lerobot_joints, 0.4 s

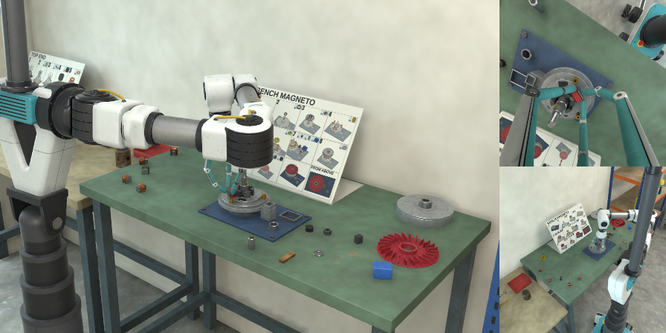R joints 87 85 -79 125 -93 93 137, 373 -349 81, 6 -5 -100, 14 99 -4, 19, tips 0 -22 199, 4 3 198, -18 11 199. Torso joints 319. Base. Camera -921 -1222 791, 79 49 -38, 53 -85 1
{"j1.pos": 86.7, "j2.pos": 85.2, "j3.pos": -79.3, "j4.pos": 125.0, "j5.pos": -92.8, "j6.pos": 92.7, "j7.pos": 137.3, "grip.pos": 11, "thumb_x.pos": 0.0, "thumb_y.pos": -21.7, "thumb_z.pos": 199.0, "index_x.pos": 4.0, "index_y.pos": 2.6, "index_z.pos": 198.3, "middle_x.pos": -18.3, "middle_y.pos": 11.4, "middle_z.pos": 198.8, "t1.pos": 318.9, "forward.pos": 0.0, "left.pos": 0.0, "turn_left.pos": 0.0}

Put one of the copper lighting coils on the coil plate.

{"j1.pos": 89.8, "j2.pos": 84.5, "j3.pos": -76.3, "j4.pos": 124.8, "j5.pos": -89.1, "j6.pos": 97.6, "j7.pos": 137.4, "grip.pos": 23, "thumb_x.pos": 0.0, "thumb_y.pos": -26.7, "thumb_z.pos": 199.3, "index_x.pos": 21.2, "index_y.pos": 12.6, "index_z.pos": 199.3, "middle_x.pos": -22.4, "middle_y.pos": 13.3, "middle_z.pos": 199.4, "t1.pos": 319.4, "forward.pos": 0.1, "left.pos": 0.0, "turn_left.pos": 0.0}
